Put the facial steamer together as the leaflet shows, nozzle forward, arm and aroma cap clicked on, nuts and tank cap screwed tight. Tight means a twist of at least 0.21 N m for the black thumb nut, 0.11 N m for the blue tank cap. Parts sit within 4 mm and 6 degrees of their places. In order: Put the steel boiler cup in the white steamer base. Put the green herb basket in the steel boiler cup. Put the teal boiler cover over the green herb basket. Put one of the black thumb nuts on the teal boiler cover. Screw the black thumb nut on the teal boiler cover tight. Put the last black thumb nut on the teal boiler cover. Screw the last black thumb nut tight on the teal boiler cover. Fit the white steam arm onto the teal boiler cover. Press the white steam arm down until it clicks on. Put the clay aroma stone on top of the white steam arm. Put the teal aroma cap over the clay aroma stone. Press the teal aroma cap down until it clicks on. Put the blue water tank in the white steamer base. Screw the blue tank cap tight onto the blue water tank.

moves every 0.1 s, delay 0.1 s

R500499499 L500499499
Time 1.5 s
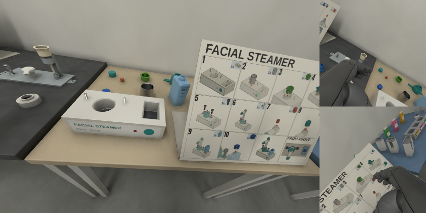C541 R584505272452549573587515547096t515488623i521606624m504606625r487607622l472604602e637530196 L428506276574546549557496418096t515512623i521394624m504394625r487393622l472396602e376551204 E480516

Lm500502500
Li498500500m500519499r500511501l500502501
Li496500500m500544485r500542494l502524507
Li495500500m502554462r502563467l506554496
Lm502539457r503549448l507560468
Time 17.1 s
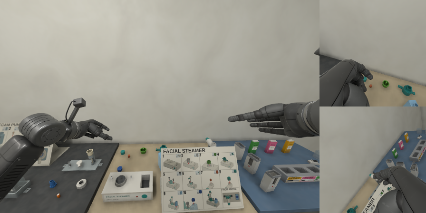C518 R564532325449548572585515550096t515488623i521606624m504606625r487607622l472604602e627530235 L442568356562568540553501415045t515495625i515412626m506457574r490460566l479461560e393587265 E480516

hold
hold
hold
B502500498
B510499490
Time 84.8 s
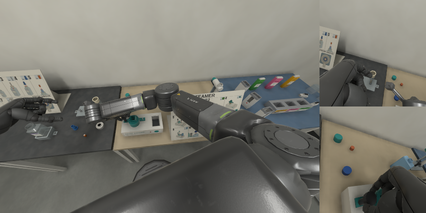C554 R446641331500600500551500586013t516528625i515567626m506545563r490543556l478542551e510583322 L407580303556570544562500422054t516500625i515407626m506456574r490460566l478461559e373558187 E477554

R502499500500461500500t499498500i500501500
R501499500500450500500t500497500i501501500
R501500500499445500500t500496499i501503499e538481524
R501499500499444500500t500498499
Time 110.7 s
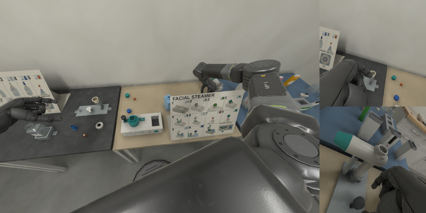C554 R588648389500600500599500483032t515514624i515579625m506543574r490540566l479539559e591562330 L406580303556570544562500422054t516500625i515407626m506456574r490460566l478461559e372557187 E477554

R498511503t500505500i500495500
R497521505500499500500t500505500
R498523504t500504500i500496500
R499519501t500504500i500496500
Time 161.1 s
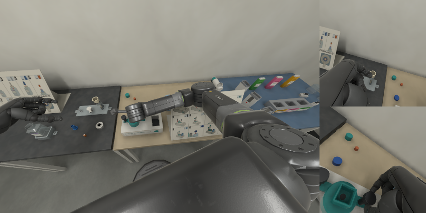C554 R473640334500600500501500600015t513526624i515568625m507545563r490543556l478542551e549589332 L407580303556570544562500422054t516500625i515407626m506456574r490460566l478461559e373558187 E477554

Rt500497500m500500502r500499501l500499501
Rt501498500m500499506r500499502l501498504
R501498500t501493500i500506500m500498507r500498506
R501495500t501489500i500511500m500499507r500499504l501498505
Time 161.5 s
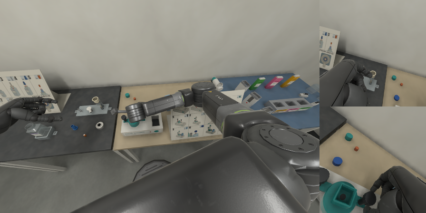C554 R473640334500600500501500600018t514523624i515570625m507544567r490542557l478540553e549589332 L407580303556570544562500422054t516500625i515407626m506456574r490460566l478461559e373558187 E477554

R501489500t501486500i500514500m499500505l500500503
R501481500r500498503l500500503e497490505
R501474500m500501502r500498503e496487506
R501471500500501500500r500499503e496487506
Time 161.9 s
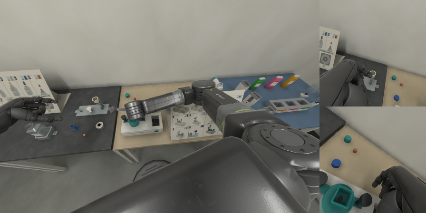C554 R473635334500600500501500600039t515510624i515585625m506543573r490540562l478540558e549587333 L407580303556570544562500422054t516500625i515407626m506456574r490460566l478461559e373558187 E477554

R501473500l501500501
R501479499r500501502
R501486500
Rl500499501
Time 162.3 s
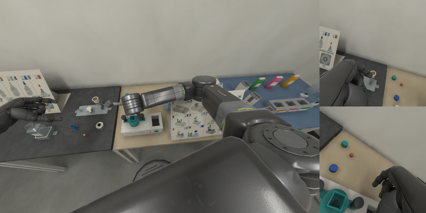C554 R473625334500600500502500600041t515508624i515585625m506544574r490540565l479540559e548582335 L407580303556570544562500422054t516500625i515407626m506456574r490460566l478461559e373558187 E477554

R501498500
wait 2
Rt500499501i500501501m500500501
Rt500495501i502506501m499501512
Rt500488501i505513501m498512533
Rt500484499i506517499m499541546
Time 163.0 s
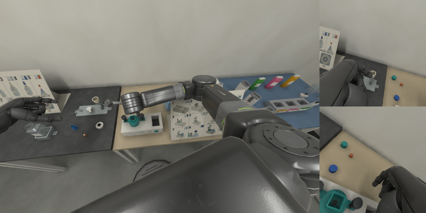C554 R473624334500600500502500600044t515506625i515588626m506544578r490540566l478539560e548582335 L407580303556570544562500422054t516500625i515407626m506456574r490460566l478461559e373558187 E477554

Rt500486498i507513498m501555535
Rm502548515
Rt500496499m501526502
hold
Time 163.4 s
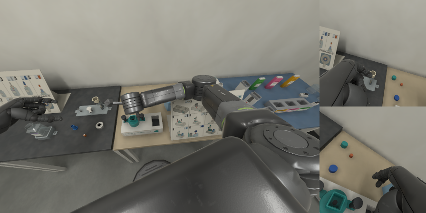C554 R473624334500600500502500600096t515489623i523605624m506597625r490540566l478539560e548582335 L407580303556570544562500422054t516500625i515407626m506456574r490460566l478461559e373558187 E477554

Rm500503500
R505491502500502500500t500505501i500495501m500493500e501491504
R513478506500506500500t500511501i500489501m500488500e505474510
R522464510501510500500t500512501i500488501m500488500e508460513
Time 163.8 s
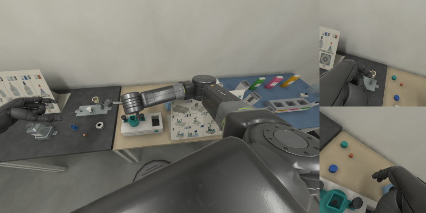C554 R474624334500600500503500600096t515489623i524604625m506604625r490540566l478539560e548581336 L407580303556570544562500422054t516500625i515407626m506456574r490460566l478461559e373558187 E477554

R527456511500513500500t500513500i500489500m500488500e512451513
R531452513500514500500t500503500i500501500m500499500e517444511
R534452514500515500500t500511501i500495500m500494500r500500499l501500499e522442507
R539457516500515500500t500503500i500499500m500498500r500500501l501500500e528443501
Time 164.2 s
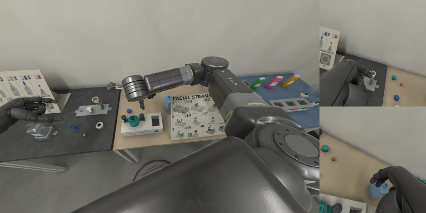C554 R483607339499600501519499598072t515504624i524591626m506590625r490540566l478539560e553562341 L407580303556570544562500422054t516500625i515407626m506456574r490460566l478461559e373558187 E477554

R543464517499515500500t500503500i500497500m500495500r500500501e536447495
R548471520499515500500t500500499i500497500e542453490
R551480521499514499500e543460485
R553487523500513499500e544465481
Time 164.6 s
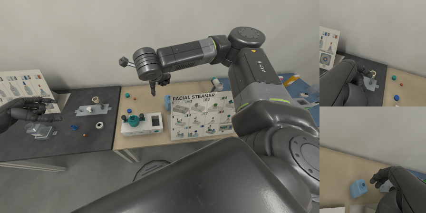C554 R500592346499600500539500592065t515508625i524588626m506586625r490540566l479539560e568541340 L407580303556570544562500422054t516500625i515407626m506456574r490460566l478461559e373558187 E477554

R553494523500512500500t500512500i500496500m500494499r500500499l500500499e543476479
R554497523500512500500t500500501i500499500m500499500l500501500e544490479
R555499524500512500500t500498500e543503479
R555500524500511499500e540509479
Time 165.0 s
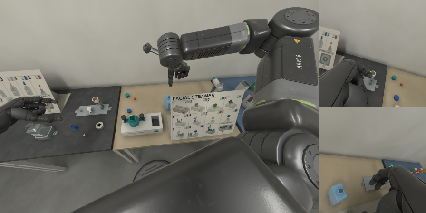C554 R521589356499600500555500583055t515514625i524584626m506583625r490540566l479539559e586531332 L406580303556570544562500422054t516500625i515407626m506456574r490460566l478461559e373557187 E477554

R554499523500511499500r500500501
R554499523500511499500t500499500l500499500
R553500523501512500500
R554500524501512500500
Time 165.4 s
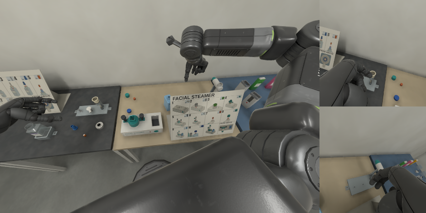C554 R546589367500600500569500572061t515509624i524585626m506585625r490540566l479539560e604536321 L406580303556570544562500422054t516500625i515407626m506456574r490460566l478461559e372557187 E477554

R553500523500511499500e522508481
R554500523500512499500e517506484
R553500523501512499500e514506486
R553505523500513500500
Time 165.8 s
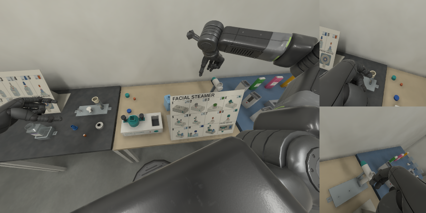C554 R565589376500600500579500562062t515508624i524585626m506585625r490540566l479539560e610539316 L406580303556570544562500422054t516500625i515407626m506456574r490460566l478461559e372557187 E477554

R551512523500513500500
R548520521500514499500
R545528520501514499500
R540535518501515499500
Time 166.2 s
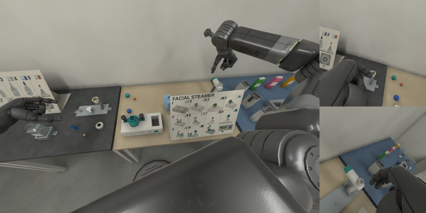C554 R588596387500600499590500543062t515508624i524585626m506585625r490540566l479539560e613543313 L406580303556570544562500422054t516500625i515407626m506456574r490460566l478461559e372557187 E477554

R535541516501515500500
R531544514500514500500
R529546513500514500500
R523540511501512499500
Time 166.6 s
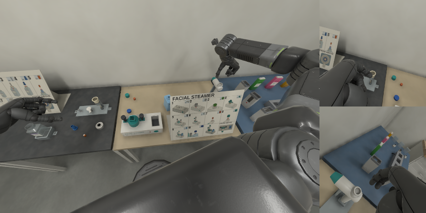C554 R603613393499600499597501524062t515508624i524585626m506585625r490540566l479539560e609547318 L406580303556570544562500422054t516500625i515407626m506456574r490460566l478461559e372557187 E477554

R517530508501510499500
R510518504
R504507501500503500500
hold
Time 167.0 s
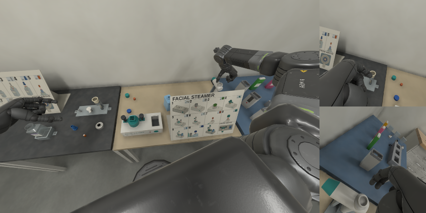C554 R610624396500600500599500512062t515508624i524585626m506585625r490540566l479539560e605550321 L406580303556570544562500422054t516500625i515407626m506456574r490460566l478461559e372557187 E477554

hold
hold
hold
R500499500
R500507500t500505500i500497500m500495500e498499501
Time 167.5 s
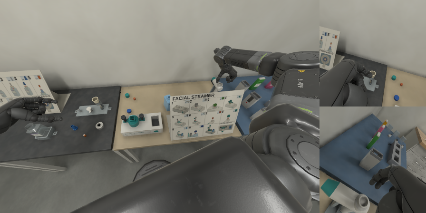C554 R610624396500600500599500511062t515508624i524585626m506585625r490540566l479539560e605550321 L406580303556570544562500422054t516500625i515407626m506456574r490460566l478461559e372557187 E477554

R499521500e494503504
R498529500t500505500i500496500m500495500
R499530500t500504500i500496500m500495500
R499521500t500504500i500496500m500495500
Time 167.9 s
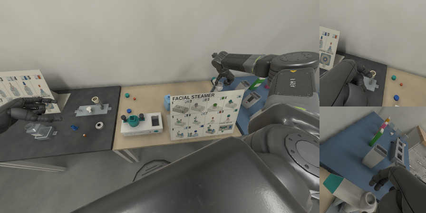C554 R610633396500600500599500511052t515513624i524582626m506579625r490540566l479539560e603552323 L406580303556570544562500422054t516500625i515407626m506456574r490460566l478461559e372557187 E477554

R500510499t500504500i500495500m500495500
R499502499t500504500i500494500m500495500
Rt500504500i500494500m500495500
Rt500504500i500494500m500495500
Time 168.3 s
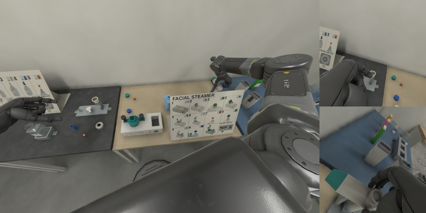C554 R609637396500600500599500511041t515518624i524575626m506573625r490540566l479539560e601554324 L406580303556570544562500422054t516500625i515407626m506456574r490460566l478461559e372557187 E477554

Rt500499500i500493500m500499500
Ri500493500
Rt500509499i499496499m500495499r500500499
Rt502527494i499490497m500488496r500500497l500501498
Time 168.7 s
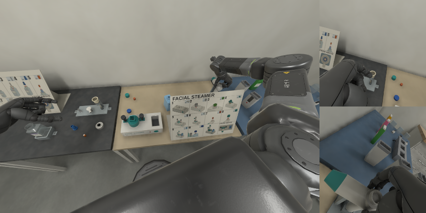C554 R609637396500600500599500511038t515517625i524569626m506571626r490540566l479539560e601554324 L406580303556570544562500422054t516500625i515407626m506456574r490460566l478461559e372557187 E477554

Rt504541486i498483494m500482493l501500497
Rt505543483i498480493m499480491r500500497l501501497
Rt505543483i497478492m499478491r500500497l501501497
Rr500500497
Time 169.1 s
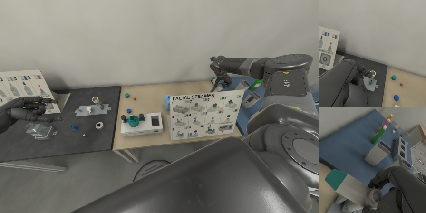C554 R609637396500600500599500512033t515521624i524569626m506570625r490540563l479540556e601554324 L406580303556570544562500422054t516500625i515407626m506456574r490460566l478461559e372557187 E477554

Rr500500497l500500498
Rm499479491r500500497l500500498
R500496500
R500482500r500501498l500501498
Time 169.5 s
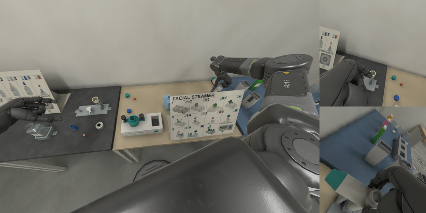C554 R609637396499600500599501511033t515521625i524569625m507569625r490540559l479540554e602554324 L406580303556570544562500422054t516500625i515407626m506456574r490460566l478461559e372557187 E477554

R498467499500498500500
R486460493500492500500
R472463487500484499500r500501499l500501499
R459469482501476499500e520488479 Le500500500
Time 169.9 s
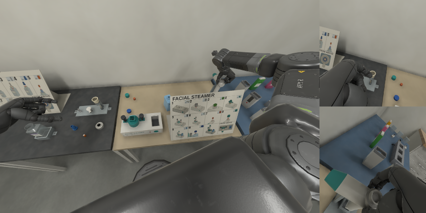C554 R604624394500600500597500522033t515521625i524569625m507569625r490541558l478541552e608549319 L406580303556570544562500422054t516500625i515407626m506456574r490460566l478461559e372557187 E477554

R453474480500472500500e518491480
R451478478500471501500i497479493r499501499
R450478479500471500500
R450478479500471500500
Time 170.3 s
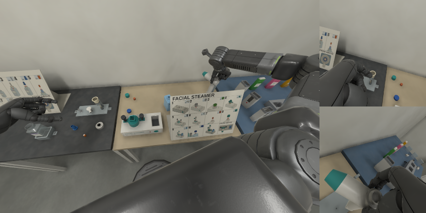C554 R588615386500600501584500554033t515521625i524569625m507569625r490542557l478542551e613547313 L406580303556570544562500422054t516500625i515407626m506456574r490460566l478461559e372557187 E477554

R450478479499471500500
R451479479499471500500
R451479479499471500500
R451478479500471501500
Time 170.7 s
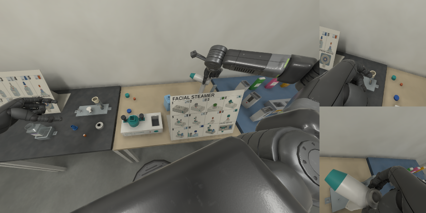C554 R568607377501600500555499584033t515521625i523569625m507569625r490542556l478542551e616547309 L406580303556570544562500422054t516500625i515407626m506456574r490460566l478461559e372557187 E477554

R451478479500471501500e499493500
R451480479499471501500e496490504
R450481479499470500500
R449485478500470500500
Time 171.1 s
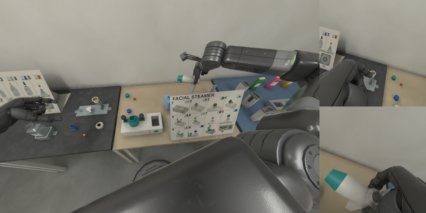C554 R548598369500600500517500599033t515521625i523569625m507569625r490542556l478542551e616544310 L406580303556570544562500422054t516500625i515407626m506456574r490460566l478461559e372557187 E477554

R449487478500469500500
R449491479499469501500
R449494479499469501500
R449498479500470501500e480489518
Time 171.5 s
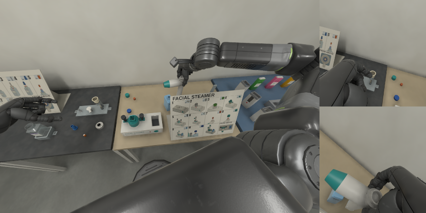C554 R527594359501600500473500596033t515521625i523569625m507569625r490542556l478542551e611541315 L406580303556570544562500422054t516500625i515407626m506456574r490460566l478461559e372557187 E477554

R449501478500470500500
R448503478500469500500
R449504478499469501500
R449504478499469501500e467494522
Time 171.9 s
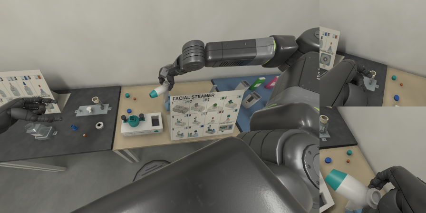C554 R506594350501600501435500576033t515521625i523569625m507569625r490542556l478542551e602537323 L406580303556570544562500422054t516500625i515407626m506456574r490460566l478461559e372557187 E477554

R449503479499470501500e463493522
R449503479500470500500e460494522
R449504479500470501500e459497520
R449504478500469501500e455497518
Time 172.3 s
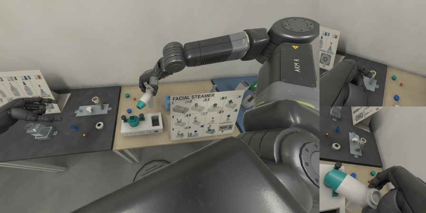C554 R485596340501600501409501541033t515521625i523569625m507569625r490542556l478542551e587535332 L406580303556570544562500422054t516500625i515407626m506456574r490460566l478461559e373558187 E477554

R451505478499470500500
R453505480499471500500
R457509481500474501500
R472515487500482501500
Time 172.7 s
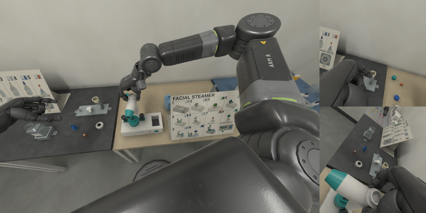C554 R463599330501600501400501496033t515521625i523569625m507569625r490542556l478542551e563536340 L407580303556570544562500422054t516500625i515407626m506456574r490460566l478461559e373557187 E477554

R488518494500491501500
R499513500
hold
hold
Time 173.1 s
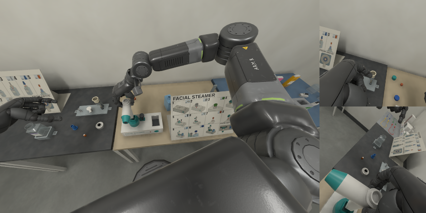C554 R460605329501600501401501488033t515521625i523569625m507569625r490542556l478542551e560540341 L407580303556570544562500422054t516500625i515407626m506456574r490460566l478461559e373557187 E477554

hold
hold
R501500500500500499500
R501501500499500498500
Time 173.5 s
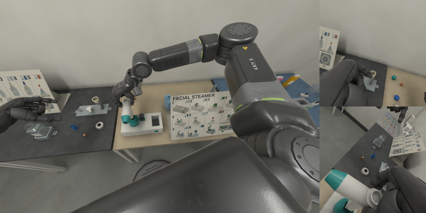C554 R460605329501600501401501488033t515521625i523569625m507569625r490542556l478542551e559540341 L407580303556570544562500422054t516500625i515407626m506456574r490460566l478461559e373557187 E477554

R501501501499500498500
R501502501499500498500e495496500
R501506500e495498500
R501510500
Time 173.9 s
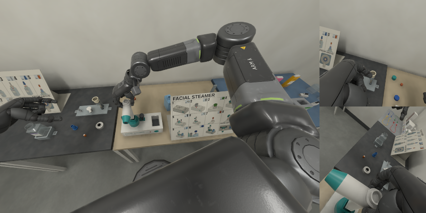C554 R460606329504600499401504488033t515521625i523569625m507569625r490542556l478542551e558540341 L407580303556570544562500422054t516500625i515407626m506456574r490460566l478461559e373558187 E477554

R502513500
R502511500
R501511500
R501510500
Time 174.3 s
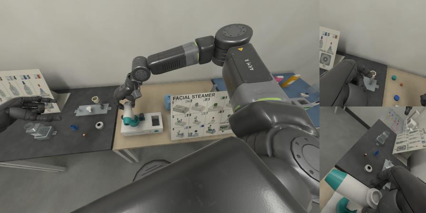C554 R460611329504600499401504488033t515521625i523569625m507569625r490542556l478542551e557542341 L407579303556570544562500422054t516500625i515407626m506456574r490460566l478461559e373557187 E477554

R501510500
R502513499
R502515499
R503515500
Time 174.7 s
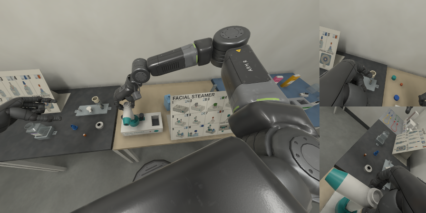C554 R459612330503600500401503488032t515521625i523568625m507568624r490542556l478542551e556543342 L406579303556570544562500422054t516500625i515407626m506456574r490460566l478461559e372557188 E477554

R503513501
R504511501
hold
hold
R504505500
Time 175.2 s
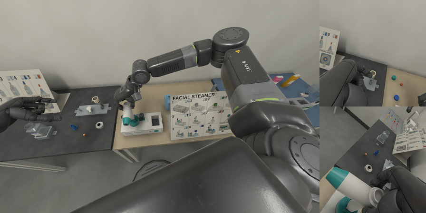C554 R459613330503600500401503488031t516521624i523567625m507568624r490542556l478542551e556544342 L407579303556570544562500422054t516500625i515407626m506456574r490460566l478461559e373557188 E477554

R504499500
R503495500
R502492500
hold
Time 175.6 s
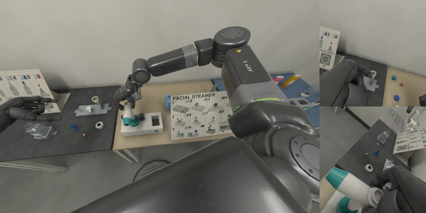C554 R460612329504600499401503488032t516521624i523568625m507568624r490542556l478542551e557543341 L407579303556570544562500422054t516500625i515407626m506456574r490460566l478461559e373557187 E477554

hold
R502498499
hold
hold
R501494500
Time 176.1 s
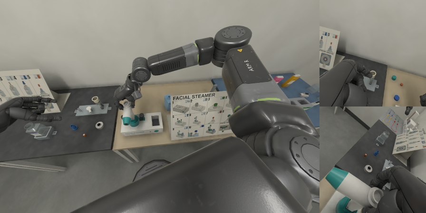C554 R460611329503600499401503488032t516521624i523568625m507568624r490542556l478542551e557543341 L407579303556570544562500422054t516500625i515407626m506456574r490460566l478461559e373557187 E477554

R501489500
R502487500
R502488499
R501487500500501499500e498489499
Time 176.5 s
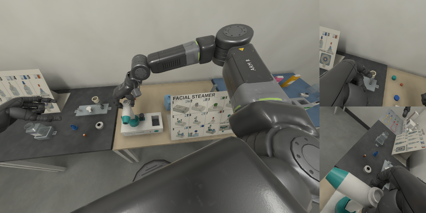C554 R460608329504600499401504488032t516521624i523568625m507568624r490542556l478542551e558541341 L407579303556570544562500422054t516500625i515407626m506456574r490460566l478461559e373557187 E477554

R501488500
R501492500
hold
hold
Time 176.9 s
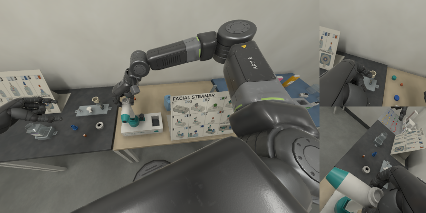C554 R460605329505600499401505489032t516521624i523568625m507568624r490542556l478542551e557539341 L407580303556570544562500422054t516500625i515407626m506456574r490460566l478461559e373557187 E477554

hold
R502500500499499502500t505548477i497475491m498477490r500501499
R502501500499499503500t505550475i497474490m498476489
R502502500500499503500
R501503500500499503500i499473489
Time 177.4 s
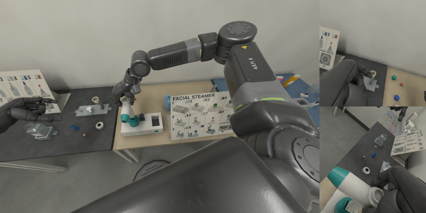C554 R460605329502600499401502488031t516522624i521568625m504568624r490543556l478542551e559540341 L407580303556570544562500422054t516500625i515407626m506456574r490460566l478461559e373557187 E477554

R501506500
R501509500
R502512499
R502512499
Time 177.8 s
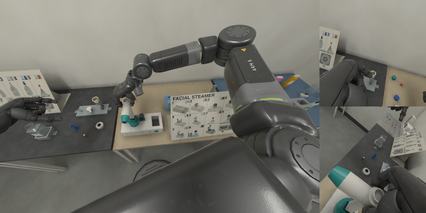C554 R460607329500600499401500487031t516522624i522568625m504568624r490543556l478542551e559542341 L407580303556570544562500422054t516500625i515407626m506456574r490460566l478461559e373557187 E477554

R501511500
R501509500
R502510500
R502510500t504549476m501476489
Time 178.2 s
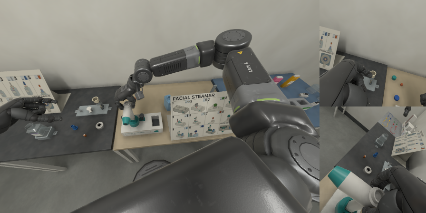C554 R460612329500600499401500487031t516522624i522568625m504568624r490543556l478542551e559545341 L407580303556570544562500422054t516500625i515407626m506456574r490460566l478461559e373557187 E477554

R502510500
R502513500
R502515501
R503516502t507550475i499474490
